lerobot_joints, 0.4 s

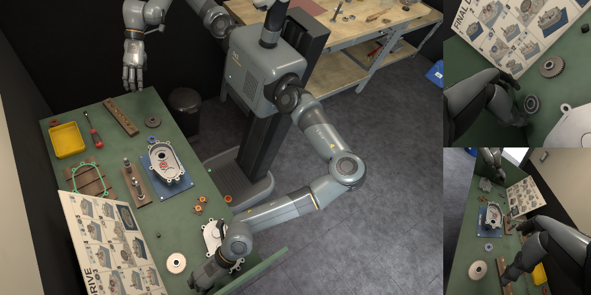R joints 54 101 -34 134 115 -57 -4, 467 -189 1107, 1 -1 -100, 57 82 0, 96, tips 17 -13 122, 29 106 123, 6 107 125, -18 107 121. L joints 31 94 -59 102 48 -31 45, 573 513 878, 3 20 -98, -100 -2 -3, 38, tips 17 -9 124, 27 -83 125, 6 -44 75, -13 -40 67. Torso joints 641. Base. Camera 678 600 1807, -37 -44 -82, -85 52 10
{"right_j1.pos": 54.5, "right_j2.pos": 101.1, "right_j3.pos": -34.2, "right_j4.pos": 133.8, "right_j5.pos": 114.6, "right_j6.pos": -56.8, "right_j7.pos": -3.6, "right_grip.pos": 100, "right_thumb_x.pos": 16.8, "right_thumb_y.pos": -12.7, "right_thumb_z.pos": 121.9, "right_index_x.pos": 29.1, "right_index_y.pos": 106.0, "right_index_z.pos": 123.5, "right_middle_x.pos": 5.6, "right_middle_y.pos": 107.0, "right_middle_z.pos": 124.6, "right_ring_x.pos": -18.0, "right_ring_y.pos": 106.8, "right_ring_z.pos": 121.1, "left_j1.pos": 31.0, "left_j2.pos": 94.5, "left_j3.pos": -59.1, "left_j4.pos": 101.9, "left_j5.pos": 48.4, "left_j6.pos": -31.3, "left_j7.pos": 45.0, "left_grip.pos": 39, "left_thumb_x.pos": 16.9, "left_thumb_y.pos": -9.4, "left_thumb_z.pos": 123.5, "left_index_x.pos": 26.9, "left_index_y.pos": -83.5, "left_index_z.pos": 125.0, "left_middle_x.pos": 5.6, "left_middle_y.pos": -43.6, "left_middle_z.pos": 74.7, "left_ring_x.pos": -13.1, "left_ring_y.pos": -40.1, "left_ring_z.pos": 66.8, "t1.pos": 640.6, "forward.pos": 0.0, "left.pos": 0.0, "turn_left.pos": 0.0}

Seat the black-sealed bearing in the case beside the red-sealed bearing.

{"right_j1.pos": 54.4, "right_j2.pos": 101.1, "right_j3.pos": -34.2, "right_j4.pos": 133.8, "right_j5.pos": 114.6, "right_j6.pos": -56.8, "right_j7.pos": -3.7, "right_grip.pos": 100, "right_thumb_x.pos": 16.8, "right_thumb_y.pos": -12.7, "right_thumb_z.pos": 121.9, "right_index_x.pos": 29.1, "right_index_y.pos": 105.9, "right_index_z.pos": 123.5, "right_middle_x.pos": 5.6, "right_middle_y.pos": 107.0, "right_middle_z.pos": 124.6, "right_ring_x.pos": -18.0, "right_ring_y.pos": 106.8, "right_ring_z.pos": 121.1, "left_j1.pos": 29.0, "left_j2.pos": 91.4, "left_j3.pos": -59.3, "left_j4.pos": 99.6, "left_j5.pos": 43.8, "left_j6.pos": -30.2, "left_j7.pos": 47.5, "left_grip.pos": 39, "left_thumb_x.pos": 17.0, "left_thumb_y.pos": -9.2, "left_thumb_z.pos": 123.5, "left_index_x.pos": 26.6, "left_index_y.pos": -83.7, "left_index_z.pos": 125.0, "left_middle_x.pos": 5.6, "left_middle_y.pos": -43.6, "left_middle_z.pos": 74.2, "left_ring_x.pos": -13.1, "left_ring_y.pos": -40.1, "left_ring_z.pos": 67.2, "t1.pos": 640.6, "forward.pos": 0.0, "left.pos": 0.0, "turn_left.pos": 0.0}
